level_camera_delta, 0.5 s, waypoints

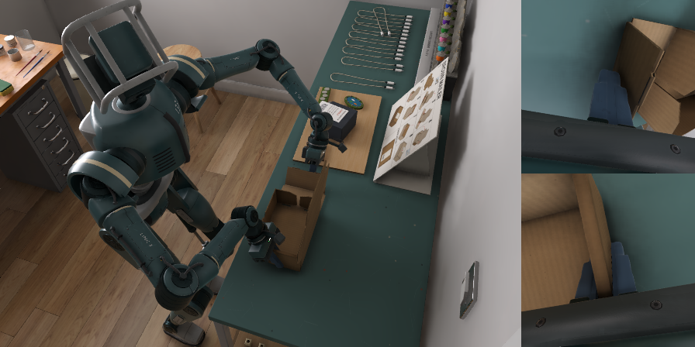R 0 1198 697, 45 88 -17, -34 0 -94, 9. L 115 1192 1007, -18 85 -50, -28 -53 -80, 0. Base. Camera 1220, -4 75 66, 100 5 0

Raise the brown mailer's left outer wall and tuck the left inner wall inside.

R502505499499501497497 L494472481490500504512 B500500500
